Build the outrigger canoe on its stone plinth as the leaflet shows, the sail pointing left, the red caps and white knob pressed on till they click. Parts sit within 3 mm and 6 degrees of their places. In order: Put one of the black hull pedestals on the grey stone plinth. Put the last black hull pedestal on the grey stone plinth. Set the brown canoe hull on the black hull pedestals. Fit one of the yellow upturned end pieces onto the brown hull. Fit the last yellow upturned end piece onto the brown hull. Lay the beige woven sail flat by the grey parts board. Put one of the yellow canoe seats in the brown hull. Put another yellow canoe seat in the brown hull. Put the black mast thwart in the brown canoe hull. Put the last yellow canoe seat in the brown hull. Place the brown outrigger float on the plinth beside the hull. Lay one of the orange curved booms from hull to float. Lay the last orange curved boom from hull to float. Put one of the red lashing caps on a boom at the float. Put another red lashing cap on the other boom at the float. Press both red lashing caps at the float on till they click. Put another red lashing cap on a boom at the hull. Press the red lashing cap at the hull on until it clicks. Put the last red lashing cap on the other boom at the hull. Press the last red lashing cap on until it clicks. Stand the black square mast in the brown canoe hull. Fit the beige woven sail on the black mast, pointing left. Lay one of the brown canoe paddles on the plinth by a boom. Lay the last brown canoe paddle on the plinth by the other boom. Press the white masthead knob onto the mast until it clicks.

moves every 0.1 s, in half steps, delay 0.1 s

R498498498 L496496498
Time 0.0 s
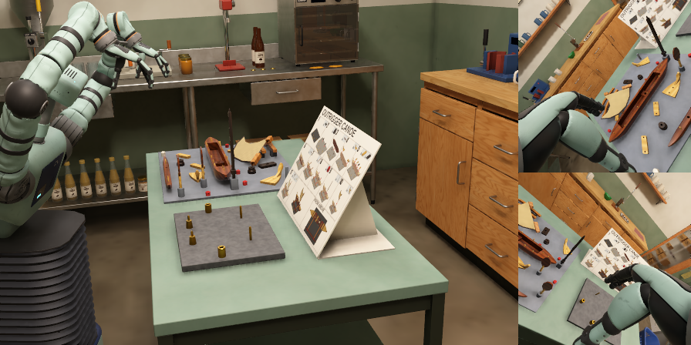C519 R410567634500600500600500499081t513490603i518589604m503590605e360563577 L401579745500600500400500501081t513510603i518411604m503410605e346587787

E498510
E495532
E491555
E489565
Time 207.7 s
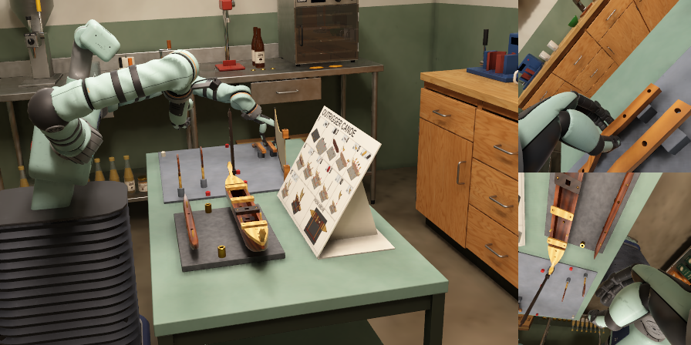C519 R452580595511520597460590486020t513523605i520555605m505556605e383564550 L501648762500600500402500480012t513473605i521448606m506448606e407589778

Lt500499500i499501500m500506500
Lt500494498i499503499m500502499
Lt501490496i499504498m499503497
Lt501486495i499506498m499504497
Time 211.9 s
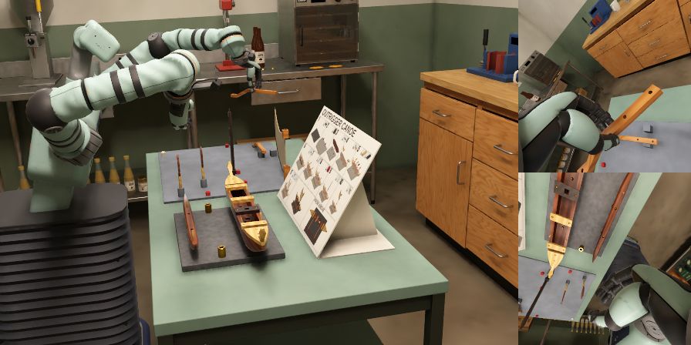C519 R453579589511520597460590486020t513523605i520555605m505556605e384564544 L490592731500600501446501416010t512472605i520449606m505449605e409553746

B501458500
B500453500
B500448499
B501443499
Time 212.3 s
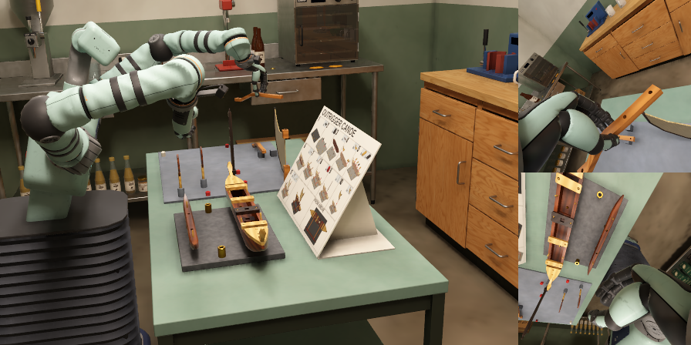C519 R458580570511520597459590486020t513523605i520555605m505556605e389565527 L495592712500600501446501416010t512472605i520449606m505449605e413553728

B501439500
B501435500
B501432500
B500431500
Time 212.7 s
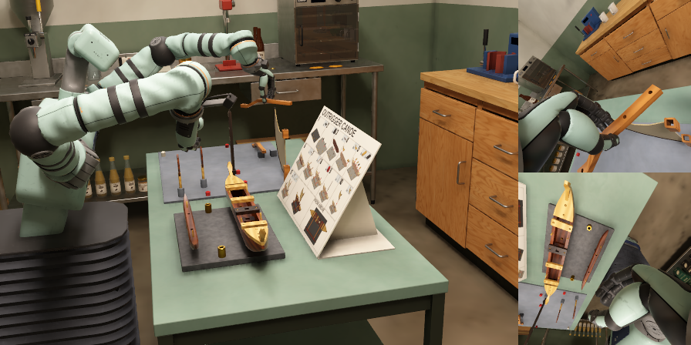C519 R464580543511520597460590486020t513523605i520555605m505556605e394565501 L501592685500600501445501416010t512472605i520449606m505449605e419553702

B500430499
B501429499
B501430500
B501431500
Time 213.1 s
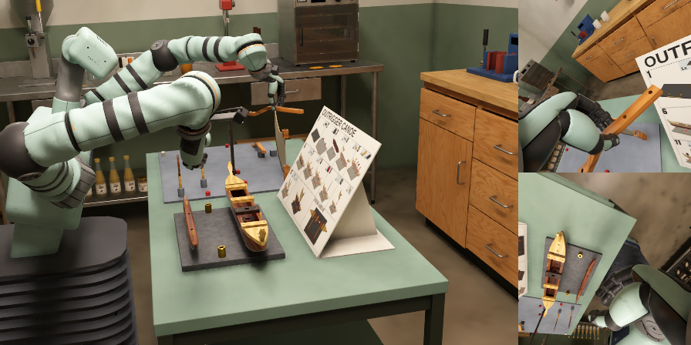C519 R470579512511520597460590486020t513523605i520555605m505556605e401564471 L508592654500600501445501416010t512472605i520449606m505449605e426553672

B501432499
B501435499
B500439500
B500444500
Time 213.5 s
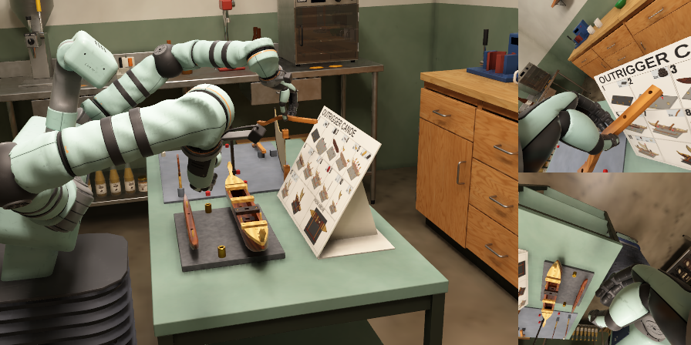C519 R477580482511520597459590486020t513523605i520555605m505556605e408564441 L515592624500600501445501416010t512472605i520449606m505449605e433553643

B501448500
B501453500
B500459500
B500465500
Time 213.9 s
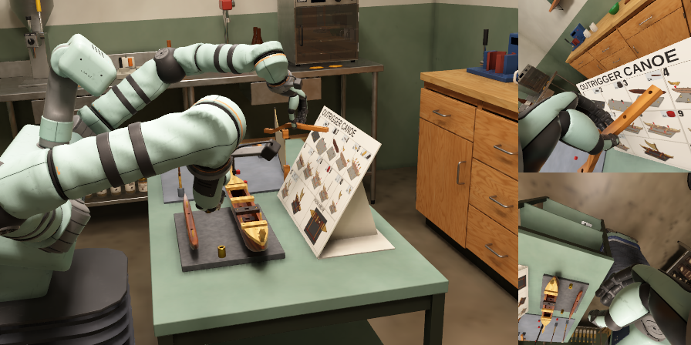C519 R483580459511520597459590486020t513523605i520555605m505556605e414565414 L520592601500600501445501416010t512472605i520449606m505449605e439553616

B500472500
B500479500
B500486500
B500493500
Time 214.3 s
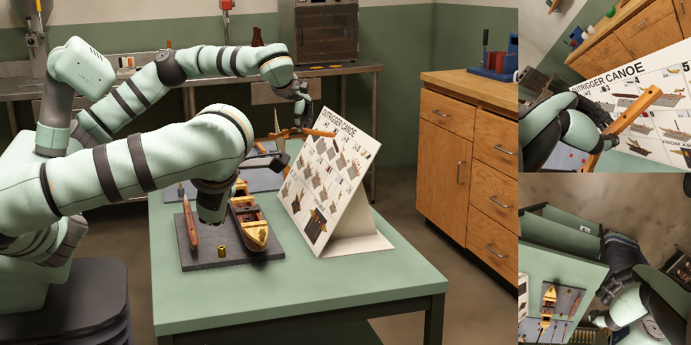C519 R484580450511520597459590486020t513523605i520555605m505556605e415564406 L522592592500600501445501416010t512472605i520449606m505449605e441553608

hold
hold
hold
hold
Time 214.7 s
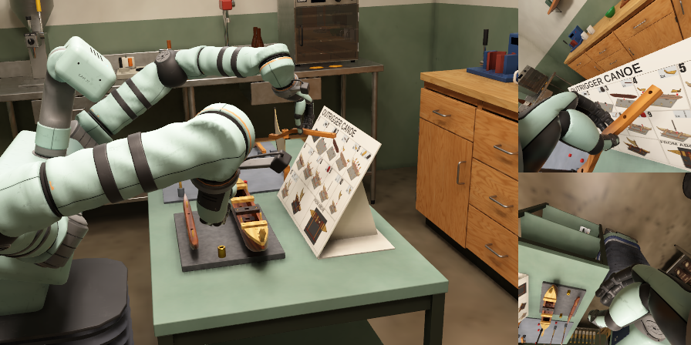C519 R484579449511520597460590486020t513523605i520555605m505556605e416564404 L522592591500600501445501416010t512472605i520449606m505449605e441553606

hold
hold
hold
hold
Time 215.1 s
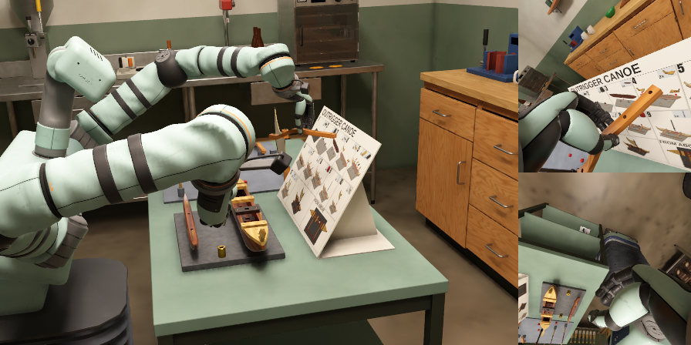C519 R484580449511520597459590486020t513523605i520555605m505556605e416564404 L522592591500600501445501416010t512472605i520449606m505449605e441553605

L478500491500492500500
L457502476500484500500
L436510462501476498500
L422520453501470498500
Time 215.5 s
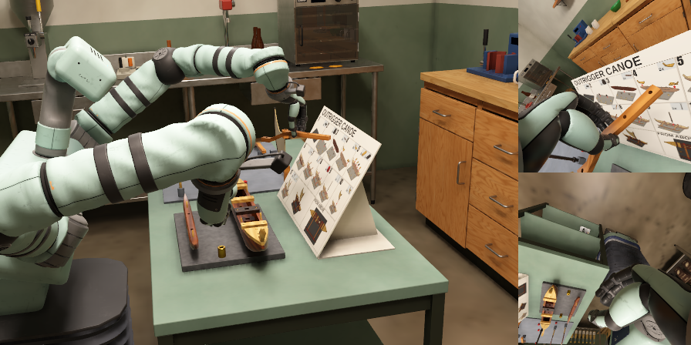C519 R484580449511520597459590486020t513523605i520555605m505556605e416564404 L514594586501600502455502411010t512472605i520449606m505449605e439550605

L417530451500466500500t500494499i500504499
L417536449499466502500
L419540450499466502500
L420544453500464500500
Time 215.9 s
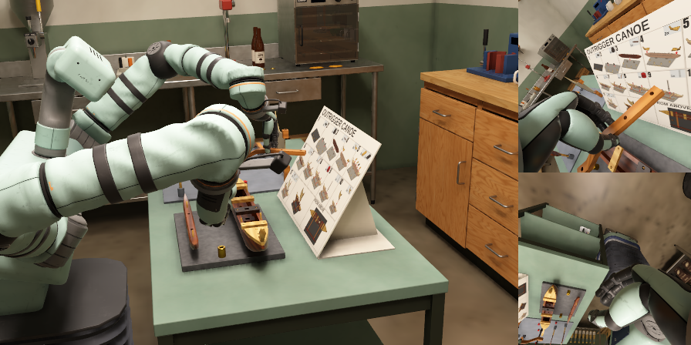C519 R484580449511520597459590486020t513523605i520555605m505556605e416565404 L497602574501600502478502402010t512472605i520450606m505449605e438547602

L422548453500464500500
L426554456499466502500e526528483
L431564460498466501500
L440572465498466499500
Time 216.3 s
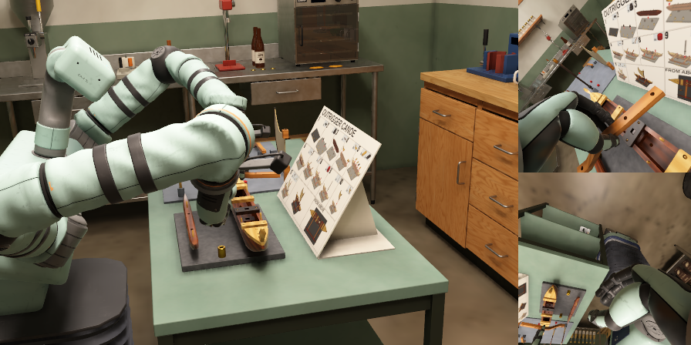C519 R484580449511520597460590486020t513523605i520555605m505556605e416564404 L481614564502600502504502400010t512472605i520450606m505449605e443552599

L457570476500470500500
L473564485499476502500
L485550493499486502500t501493498i499503499
L494532498
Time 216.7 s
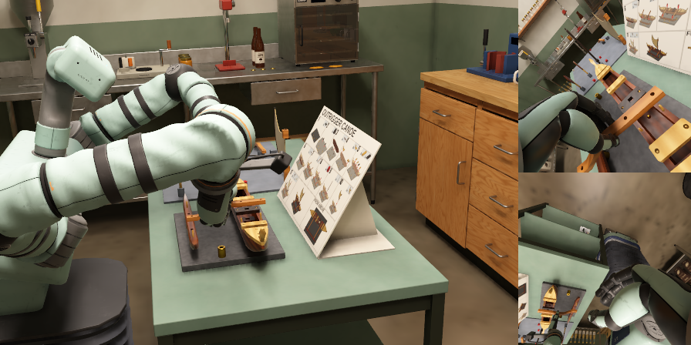C519 R485580449511520597459590486020t513523605i520555605m505556605e416564404 L475627560501600503521503402010t512472605i520450606m505449605e448561598

L496516501
L498504501498500499500
hold
hold
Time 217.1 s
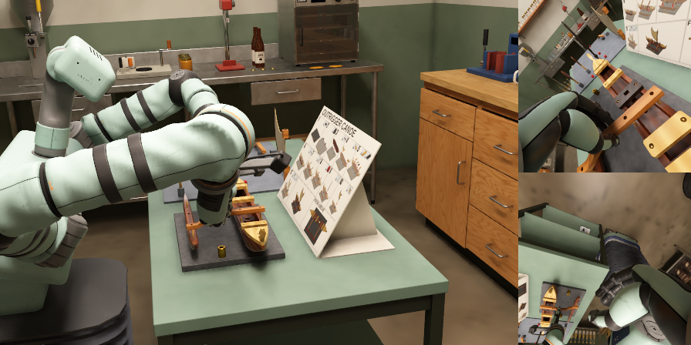C519 R484580449511520597460590486020t513523605i520555605m505556605e416564404 L475631560501600503522502403010t512472605i520450606m505449605e450564598

L499498502498498501500
L499502502494494500500
L499504504
L497504503
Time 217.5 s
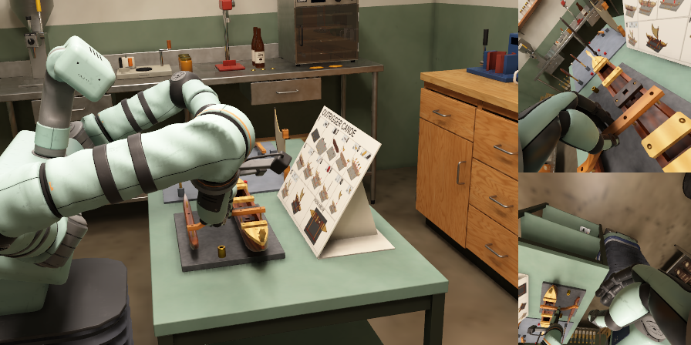C519 R484580449511520597459590486020t513523605i520555605m505556605e416564404 L475632560501600500525500403010t512472605i520450606m505449605e450565599

L498504501
L498504499
L498502501
hold
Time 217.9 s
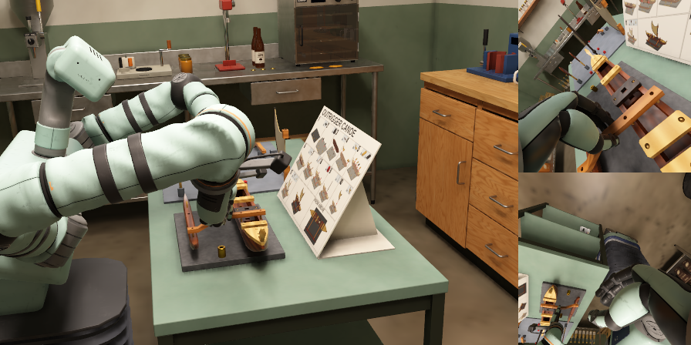C519 R484580449511520597459590486020t513523605i520555605m505556605e416564404 L475633560501600500525500403010t512472605i520450606m505449605e451567599

hold
hold
L498502501
L496508499
L498510499
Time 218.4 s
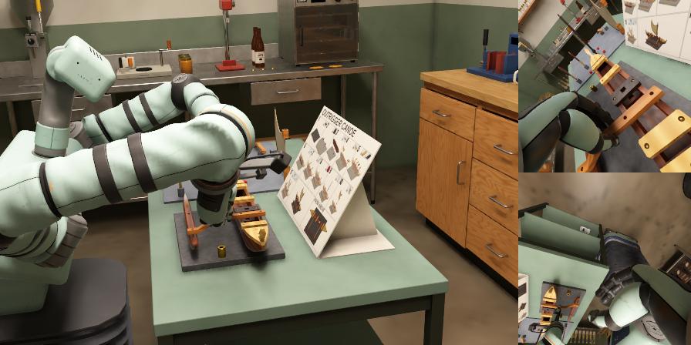C519 R484580449511520597459590486020t513523605i520555605m505556605e416564404 L475634560501600500525500403010t512472605i520450606m505449605e451568599

L498508501
L498506501
L498502501
Lt502493498
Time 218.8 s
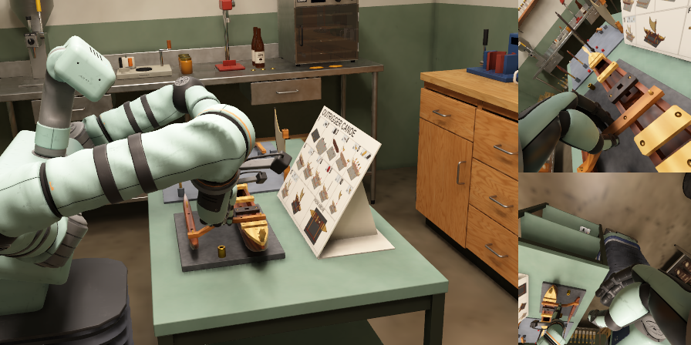C519 R484580449511520597459590486020t513523605i520555605m505556605e416564404 L475636559501600500525500403010t512472605i520450606m505449605e451569599

hold
hold
L498498501t501497499i500502499m500502499
Lt499500500i500501500m500501500
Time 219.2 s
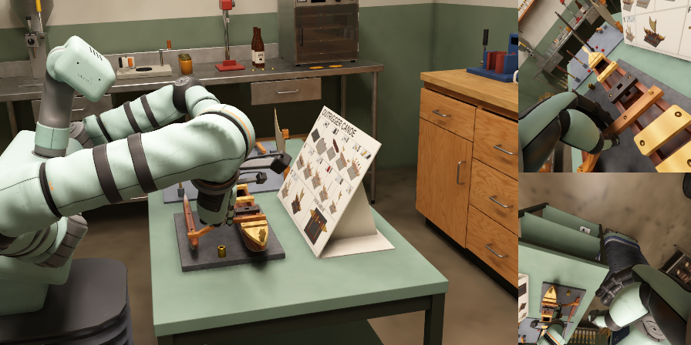C519 R484580449511520597459590486020t513523605i520555605m505556605e416564404 L475636560501600500525500403010t512472605i520450606m505449605e451569599

Lt500501500i500499500m500499500
Lt500501500i500498500m500498500
Lt500502500i500497500m500497500
Lt500503500i500497500m500497500
Lt500506500i500494500m500494500
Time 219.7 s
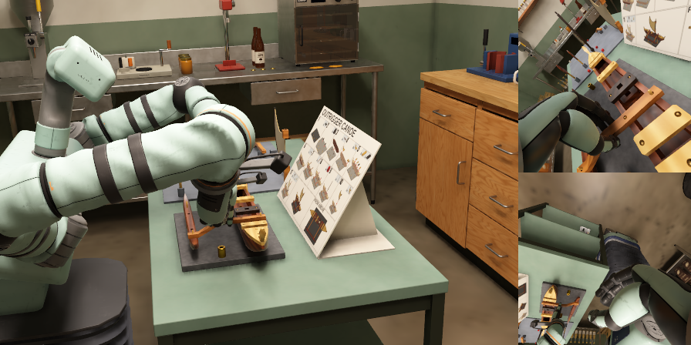C519 R484580449511520597459590486020t513523605i520555605m505556605e416564404 L475636559501600500525500403015t512475605i520447606m505447605e451569599

Lt501504500m500496500
Li500497500
hold
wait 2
L497490503
